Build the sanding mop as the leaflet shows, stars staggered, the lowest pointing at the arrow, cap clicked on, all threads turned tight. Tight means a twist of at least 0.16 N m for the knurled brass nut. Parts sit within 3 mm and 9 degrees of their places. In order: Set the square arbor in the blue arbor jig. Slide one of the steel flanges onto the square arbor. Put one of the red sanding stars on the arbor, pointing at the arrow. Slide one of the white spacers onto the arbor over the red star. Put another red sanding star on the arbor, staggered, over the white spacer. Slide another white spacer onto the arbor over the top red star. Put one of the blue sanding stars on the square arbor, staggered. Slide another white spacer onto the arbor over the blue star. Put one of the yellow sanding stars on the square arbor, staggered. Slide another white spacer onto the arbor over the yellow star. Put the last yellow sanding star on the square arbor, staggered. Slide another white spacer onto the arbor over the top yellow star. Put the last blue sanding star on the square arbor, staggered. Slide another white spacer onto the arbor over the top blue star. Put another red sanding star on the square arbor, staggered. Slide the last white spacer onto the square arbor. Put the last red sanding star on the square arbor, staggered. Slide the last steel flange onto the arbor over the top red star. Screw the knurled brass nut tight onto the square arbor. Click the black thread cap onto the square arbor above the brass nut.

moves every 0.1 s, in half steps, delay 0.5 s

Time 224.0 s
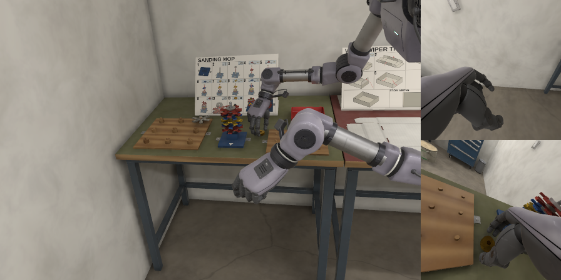C529 R534677581500600500433500426046t515516625i523577626m505577625r489540566l473537560e617609565 L509637421494593535595494532036t515489624i524418626m505457574r489460566l473462559e613618401

Rt500506500i499494500m500495500
Rt500506500i499494500m500495500
Rt500506500i499494500m500495500
Rt500505500i499494500m500495500
Rt500505500i499494500m500495500
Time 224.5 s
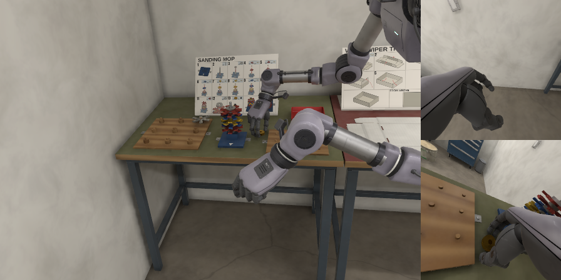C529 R534678581500600500433500426046t515516625i523577626m505577625r489540566l473537560e617610565 L509637421494593535595494532036t515489624i524418626m505457574r489460566l473462559e613618401

Rt500501499i500499499m500495500
Rt500505499i500496499m500499500
Rt501514496i499492498m500496498r500500498l500500498
Rt502522494i499489497m500493497r500500497
